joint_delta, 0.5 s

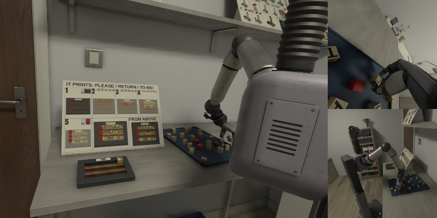R joints 147 41 -37 109 121 53 -38, 210 -479 30, -10 14 -98, -83 -55 0, 17, tips 12 19 105, 13 61 106, 5 37 62, -8 34 55. Torso joints 821. Base. Camera 74 439 379, 46 -86 -23, -86 -49 10

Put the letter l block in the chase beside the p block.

R499500500501499498502491t500505500i500492500m500500500r500500500 B500500500
